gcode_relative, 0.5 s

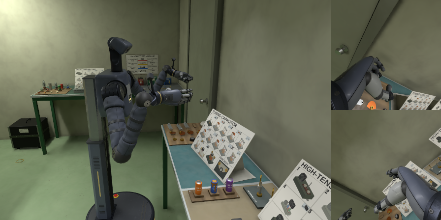R 424 -315 455, 32 95 -4, 95 -32 -1, 96, tips 15 -12 123, 21 106 124, 4 106 125, -13 107 122, -28 104 102. L 538 325 389, 42 -85 -32, -85 -49 17, 29, tips 16 -14 111, 17 -72 108, 6 -44 74, -10 -40 67, -21 -39 60. Base. Camera 362 -1393 711, -1 95 -32, 100 1 0

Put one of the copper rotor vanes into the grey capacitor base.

T2 G91 G1 X-2.6 Y-26.9 Z-21.7 A20.3 B-3.8 C-0.7 S17.3
T2 M100 (thumb) 0.4 -6.3 -0.9
T2 M100 (index) 0.1 1.3 -0.1
T2 M100 (middle) 0.0 0.4 -0.3
T2 M100 (ring) 1.0 0.0 -0.7
T2 M100 (little) -0.5 -0.4 -1.7
